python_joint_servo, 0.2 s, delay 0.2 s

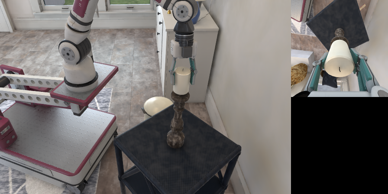R joints -3 20 -9 95 -5 59 57, 888 -73 874, 9 -15 -98, 87 49 0, 59. Torso joints 175. Camera 1019 -793 1365, -28 73 -62, 93 36 -1
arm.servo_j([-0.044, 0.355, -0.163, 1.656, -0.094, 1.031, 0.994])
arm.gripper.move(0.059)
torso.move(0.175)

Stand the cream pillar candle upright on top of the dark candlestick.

arm.servo_j([-0.043, 0.372, -0.163, 1.682, -0.093, 0.989, 0.997])
arm.gripper.move(0.045)
